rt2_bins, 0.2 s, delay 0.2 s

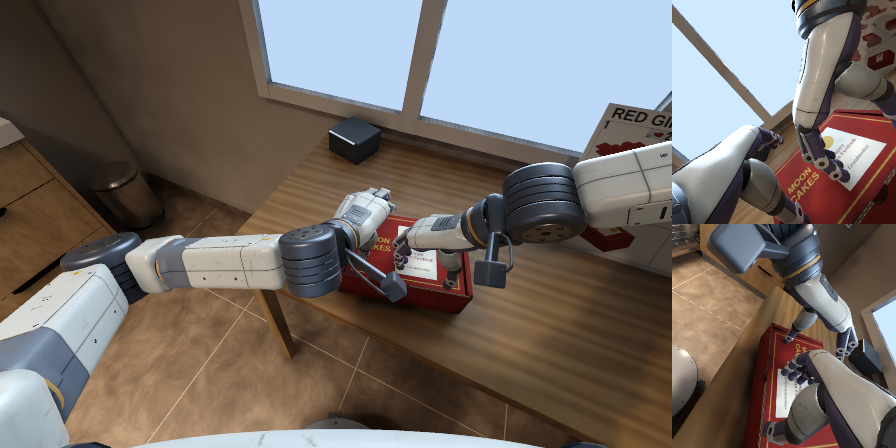R 377 -155 99, -7 -10 -99, 58 81 -12, 69, tips 15 5 124, 21 89 126, 4 89 125, -13 90 121, -27 92 108. L 457 -77 115, 38 -24 -89, -76 47 -45, 96, tips 15 11 123, 21 -105 124, 4 -106 126, -12 -107 121, -28 -104 102. Base. Head 0 50. Camera 125 0 529, 64 0 -76, 0 -100 0

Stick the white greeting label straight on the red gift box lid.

0 125 115 128 128 128 128 70 128 128 128 128 128 128 128 128 128 128 128 128 128 128 128 128 128 128 128 128 128 0 128 128 128 128 128 128 128 128 128 128 128 128 128 128 128 128 128 128 128 128
